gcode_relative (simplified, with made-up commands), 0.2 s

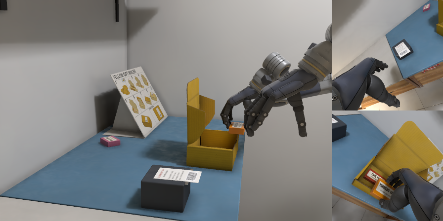R 492 46 952, -1 -1 -100, 100 2 -1, 46, tips 15 17 124, 21 77 126, 4 77 125, -12 77 122, -27 73 109. L 371 462 1053, 0 0 -100, -99 -17 0, 95, tips 15 9 124, 21 -101 126, 4 -102 125, -13 -103 122, -27 -98 105. Base. Camera 382 1240 1253, 29 -93 -21, -96 -30 1

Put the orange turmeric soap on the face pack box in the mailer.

T1 G91 G1 X13.7 Y20.1 Z-2.9 A0.3 B-0.2 C-0.4 S30.4
T2 G91 G1 X-0.2 Y0.3 Z-0.1 A0.0 B0.0 C0.0 S95.8
